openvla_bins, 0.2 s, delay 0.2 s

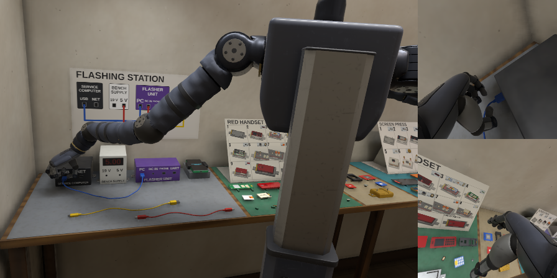R 478 -69 1232, -9 96 27, 18 -25 95, 96, tips 15 -12 123, 21 106 124, 4 106 125, -13 107 122, -28 104 102. L -549 154 1109, -9 95 29, 94 -1 33, 13, tips 18 -27 106, 17 -67 107, 6 -43 74, -10 -40 66, -21 -39 60. Base. Camera 1341, 8 -96 -27

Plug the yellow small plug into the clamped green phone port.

128 128 128 128 128 128 255 128 128 128 128 128 128 128 128 128 128 128 128 128 128 128 131 127 123 128 121 127 36 128 128 128 128 128 128 128 128 128 128 128 128 128 128 128 128 128 128
